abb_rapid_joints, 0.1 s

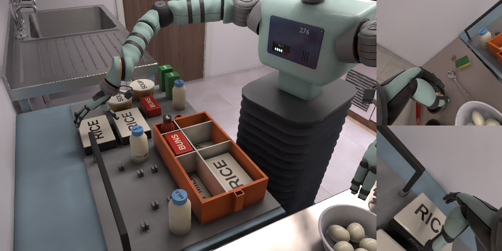R joints 79 60 -87 75 68 -53 83, 657 -325 83, 6 -2 -100, 96 -26 6, 81, tips 13 -25 95, 18 104 95, 3 104 96. L joints 85 109 -79 121 95 -60 62, 459 402 251, 0 0 -100, -100 -9 0, 19, tips 13 -23 105, 18 -55 105, 3 -56 105. Torso joints 249. Base. Camera 937 476 649, -52 -62 -59, -77 64 0
T_ROB_R: MoveAbsJ [78.5,59.5,-86.9,75.0,67.7,-53.4,83.4], vmax, fine, tool0;
T_ROB_R: g_MoveTo 80.6;
T_ROB_R: Set_thumb [12.8,-24.9,94.8];
T_ROB_R: Set_index [17.6,103.6,94.9];
T_ROB_R: Set_middle [3.3,103.7,96.5];
T_ROB_L: MoveAbsJ [84.9,108.8,-79.2,120.8,94.5,-60.1,62.2], vmax, fine, tool0;
T_ROB_L: g_MoveTo 19.3;
T_ROB_L: Set_thumb [12.5,-23.4,104.8];
T_ROB_L: Set_index [17.7,-55.1,105.5];
T_ROB_L: Set_middle [2.9,-55.5,104.8];
Set_torso [249.4];
Set_base [0.0,0.0,0.0];

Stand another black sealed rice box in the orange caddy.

T_ROB_R: MoveAbsJ [77.5,58.9,-86.6,70.7,69.1,-50.3,78.6], vmax, fine, tool0;
T_ROB_R: Set_thumb [12.9,-25.1,94.7];
T_ROB_R: Set_index [17.4,103.2,94.6];
T_ROB_R: Set_middle [3.3,103.7,96.2];
T_ROB_L: g_MoveTo 19.5;
T_ROB_L: Set_thumb [12.5,-23.5,104.8];
T_ROB_L: Set_middle [2.9,-55.6,104.8];
